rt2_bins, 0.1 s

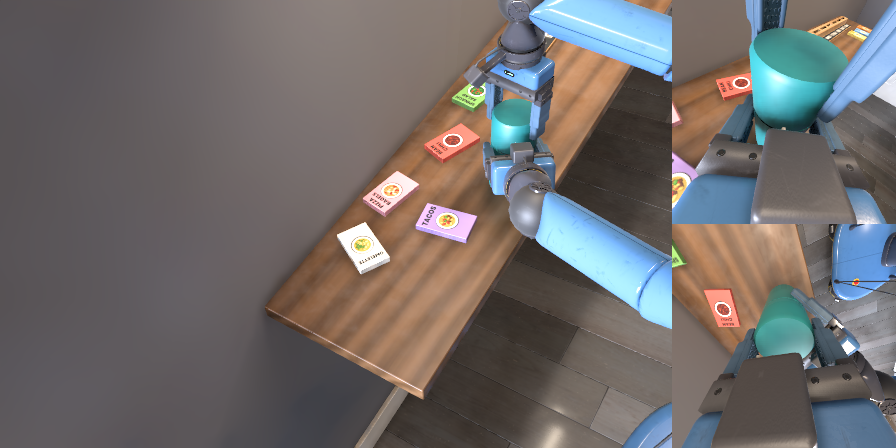R 582 -28 146, 0 0 -100, -100 3 0, 75. L 582 -27 79, 64 -69 -34, -73 -68 1, 76. Base. Camera 107 727 903, 54 -40 -74, -70 -70 -13

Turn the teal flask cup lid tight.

0 128 128 128 128 128 83 81 128 128 128 128 128 128 90 128 128 128
